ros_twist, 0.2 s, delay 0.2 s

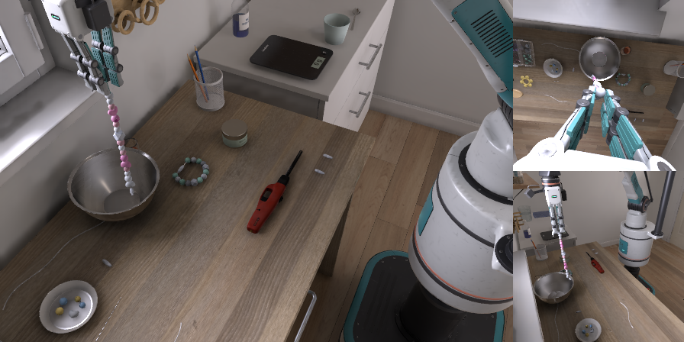R 737 338 1137, -2 0 -100, -13 -99 0, 18. Camera 223 787 1593, 30 -60 -74, -90 -44 0

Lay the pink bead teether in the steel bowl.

twist: {linear: {x: 0.064, y: -0.006, z: 0.008}, angular: {x: -0.02, y: -0.04, z: 0.00}}
gripper: {position: 0.000}
